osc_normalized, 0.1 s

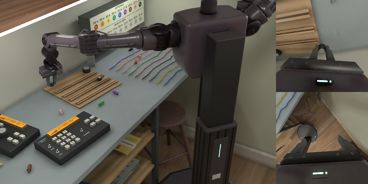R 325 -393 329, 0 0 -100, 0 -100 0, 110. L 424 706 106, 26 9 -96, -32 95 0, 24. Base. Camera -1244 736 1038, 81 -25 -53, -31 -95 -3

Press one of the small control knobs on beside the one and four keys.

[-0.002, 0.002, 0.001, 0.000, 0.000, 0.000, -1.00, -0.181, 0.023, 0.009, -0.002, -0.008, 0.022, 1.00, 0.000, 0.000, 0.000]
